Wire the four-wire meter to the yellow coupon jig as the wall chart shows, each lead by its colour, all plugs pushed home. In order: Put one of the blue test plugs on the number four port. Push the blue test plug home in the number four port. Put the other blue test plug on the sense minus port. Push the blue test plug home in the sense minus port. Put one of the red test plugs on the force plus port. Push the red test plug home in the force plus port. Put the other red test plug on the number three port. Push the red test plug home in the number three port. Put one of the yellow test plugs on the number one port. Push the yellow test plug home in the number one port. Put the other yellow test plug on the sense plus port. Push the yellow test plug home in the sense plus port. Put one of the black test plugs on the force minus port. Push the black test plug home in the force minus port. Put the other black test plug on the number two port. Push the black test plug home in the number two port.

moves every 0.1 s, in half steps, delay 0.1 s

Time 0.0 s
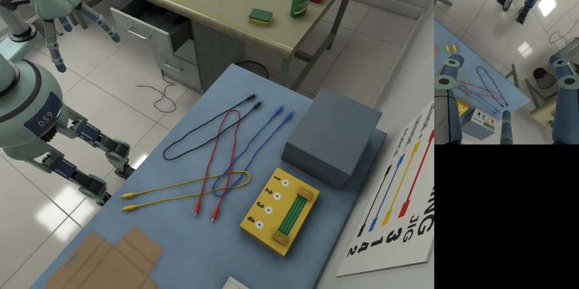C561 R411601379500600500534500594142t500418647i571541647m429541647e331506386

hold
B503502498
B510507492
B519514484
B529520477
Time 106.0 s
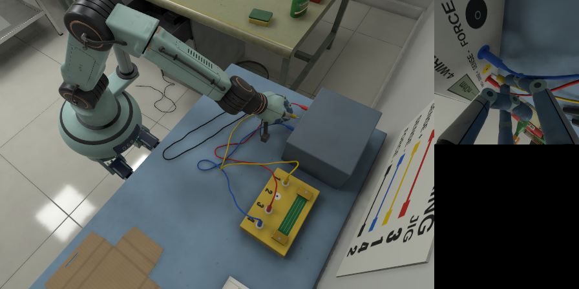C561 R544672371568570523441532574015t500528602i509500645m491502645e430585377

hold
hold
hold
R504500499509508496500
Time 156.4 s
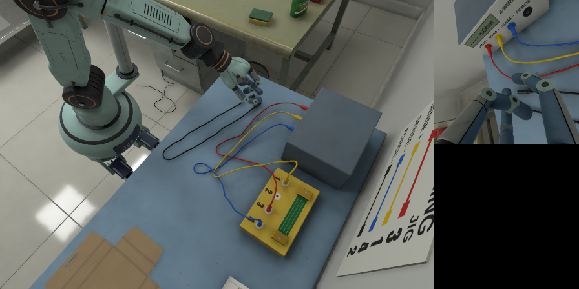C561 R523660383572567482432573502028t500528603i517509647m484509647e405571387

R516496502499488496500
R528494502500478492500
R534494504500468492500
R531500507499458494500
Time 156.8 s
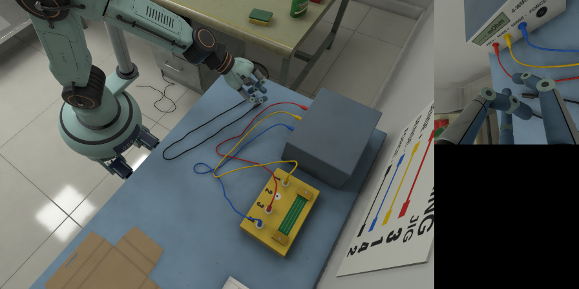C561 R527659384576564491435576493028t500528603i517509647m484509647e406572387

R519508506498450498500
R497518503499446504500
R474534498501444515500
R455540492501450521500
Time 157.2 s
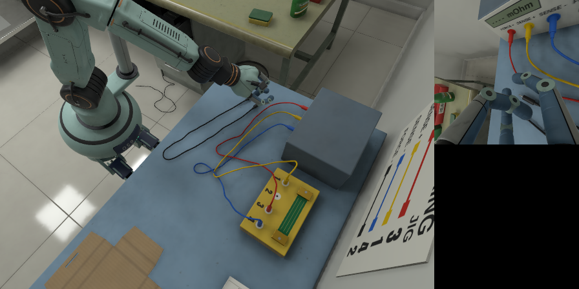C561 R529662386573565519442575468028t500528603i517509647m484509647e411574385

R442544485501458525500
R439540480501464525500
R447530480501474523500
R468516487501486515500
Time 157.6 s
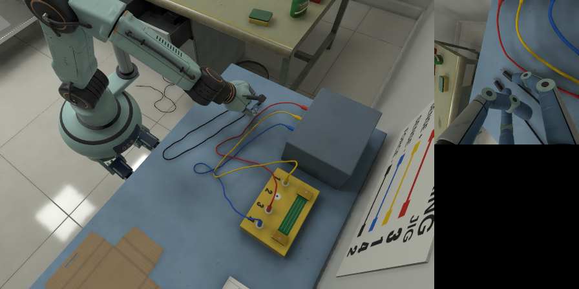C561 R516672383552576539442565451028t500528603i517509647m484509647e414576381

R487506495499494506500
hold
hold
hold
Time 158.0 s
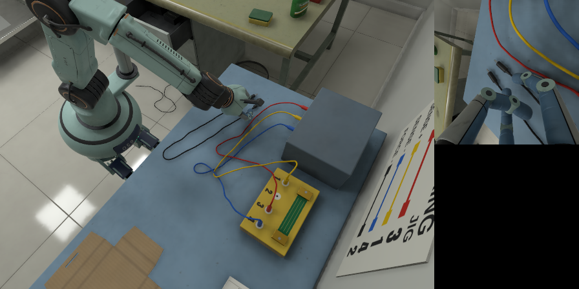C561 R513673382547579540441562448028t500529603i517509647m484509647e415576380

R514504511
R526510520
R530512523502500502500
R526512522
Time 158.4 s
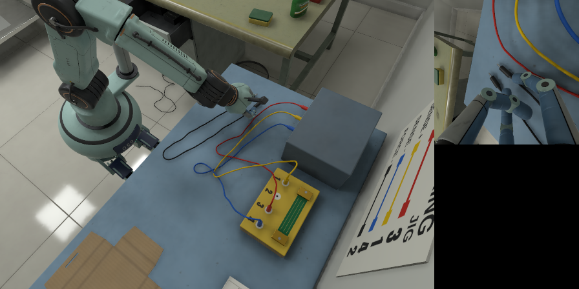C561 R516674385546579541441561448028t500528603i517509647m484509647e417577380

R521518517
R512526511
R505518505
hold
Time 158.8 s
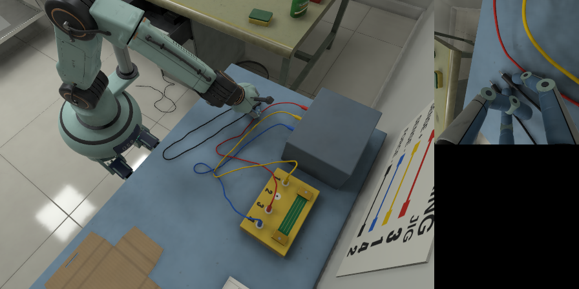C561 R520679388545579541440561448028t500529603i517509647m484509647e422580380

Ri500501500
Ri500502500
hold
R500500500i500503501
R500498500i500504501m499501500
Ri501504501
hold
